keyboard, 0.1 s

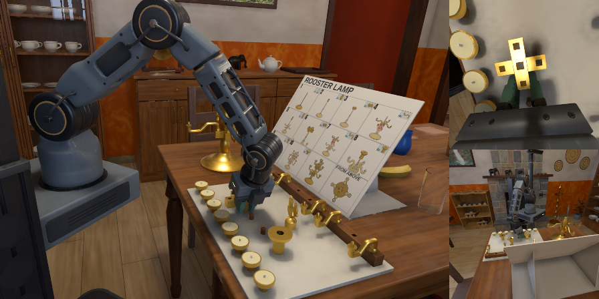R 69 418 730, -14 92 37, 93 0 36, 21. Base. Camera 1211, 1 35 94, 100 -4 0

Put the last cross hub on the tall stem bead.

> r13 w4 x21
